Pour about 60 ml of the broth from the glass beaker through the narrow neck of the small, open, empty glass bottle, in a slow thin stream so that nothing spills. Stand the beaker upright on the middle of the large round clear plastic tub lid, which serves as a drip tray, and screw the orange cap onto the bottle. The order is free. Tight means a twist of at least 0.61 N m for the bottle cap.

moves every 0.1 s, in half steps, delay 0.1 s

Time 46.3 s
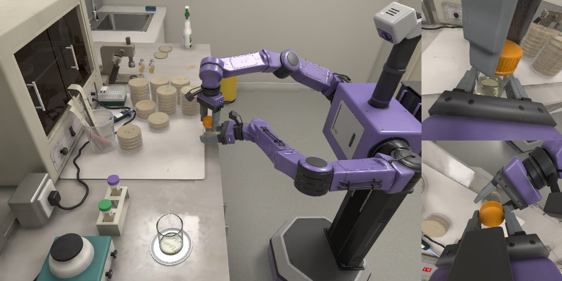C539 R504665477500600500563500422051e577619517 L498678479406526523524500597059e575645389

R502502500500632500500
R500502498500632500500
R500502498500632500500
R500502498500632500500
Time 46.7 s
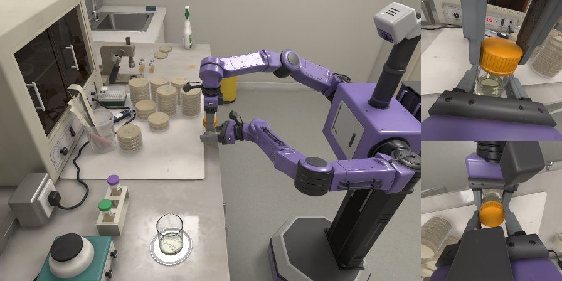C539 R504665478500600500491500400051e577619517 L498678479406526523524500597059e575645389

R502502498500632500500
R502502498500634500500
R500502498500634500500e503496494
R500502498498634500500
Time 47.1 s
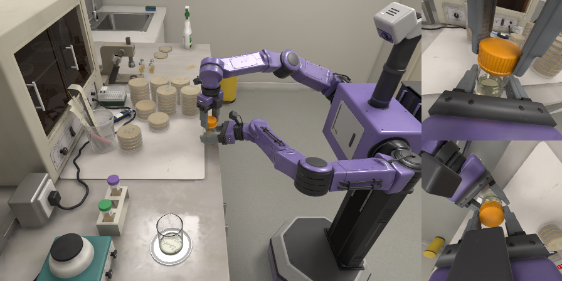C539 R504665478500600501424501435051e577619517 L498678479406526523524500597059e575645389

R500502498498632502500
R500502498500632502500
R500502498500632502500
R500502498500632500500
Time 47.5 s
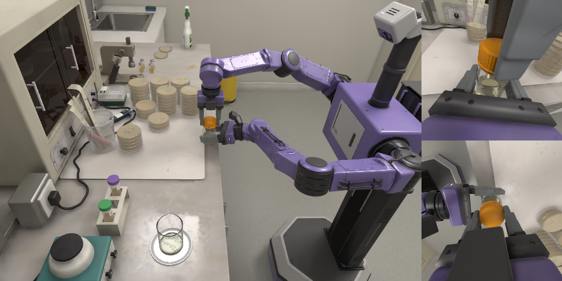C539 R504665478500600501400500507051e578618517 L498678479406526523523500597059e575645389

R500502498498632502500
R498502498498634502500
R498502498498632502500
R498500500500618502500
